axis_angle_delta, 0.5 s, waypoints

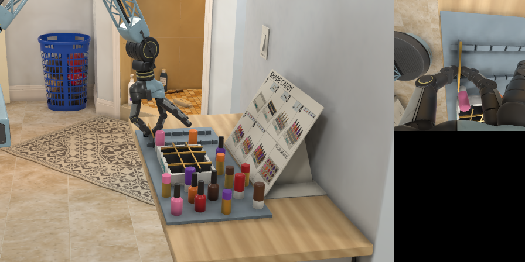R 638 151 56, 10 -2 -99, 98 -15 11, 1, tips 0 -14 176, 30 125 157, 0 11 179, -30 124 157. Camera 105 -1649 738, 34 88 -34, 94 -35 4

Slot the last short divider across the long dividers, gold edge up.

position: 0.2 -1.9 8.6; rotation: -0.04 0.05 1.00 6.5; gripper: 0.0; thumb: 0.0 1.1 -0.5; index: 0.0 -1.2 1.0; middle: 0.0 -1.7 -0.9; ring: 0.0 -1.3 1.0
